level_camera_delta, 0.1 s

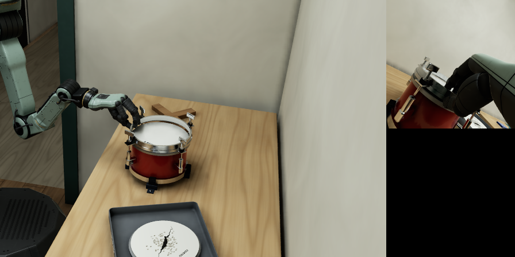R -136 877 1569, 67 72 -20, 66 -70 -28, 9, tips 18 42 147, 29 70 150, 6 70 149, -14 52 67. Base. Camera 1848, 5 49 87, 100 -9 0

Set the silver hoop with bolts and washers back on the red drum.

R500499501499499498491t503526490i498483493m501483490r500500500 B500500500
